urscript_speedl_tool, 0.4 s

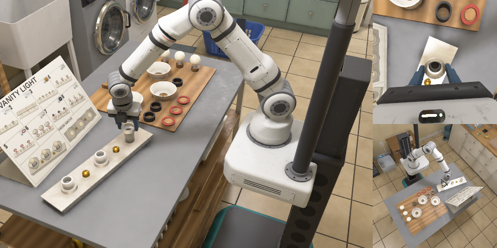R -200 918 1073, 3 98 21, 99 0 -15, 53. Base. Camera 1015, 1 64 77, 100 -2 0

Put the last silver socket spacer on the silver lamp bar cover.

speedl(in_tool([-0.004, -0.002, 0.023, 0.00, 0.00, 0.00]), a=5)
rq_move(157)
set_base([0.000, 0.000, 0.000])
